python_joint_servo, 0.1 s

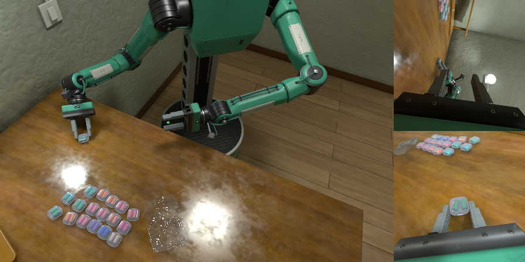R joints -33 18 64 115 -105 64 -41, 295 -656 16, 83 -7 -55, -8 -100 -1, 38. L joints 72 -2 -104 89 79 12 -96, 420 -353 122, -7 -100 -2, 1 -2 100, 50. Torso joints 546. Camera 1012 -509 836, -57 27 -78, 35 93 7
right.servo_j([-0.578, 0.307, 1.119, 2.009, -1.832, 1.122, -0.710])
right.gripper.move(0.038)
left.servo_j([1.259, -0.038, -1.817, 1.552, 1.374, 0.208, -1.680])
left.gripper.move(0.050)
torso.move(0.546)

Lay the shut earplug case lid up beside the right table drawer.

right.servo_j([-0.578, 0.308, 1.118, 2.007, -1.831, 1.123, -0.712])
right.gripper.move(0.034)
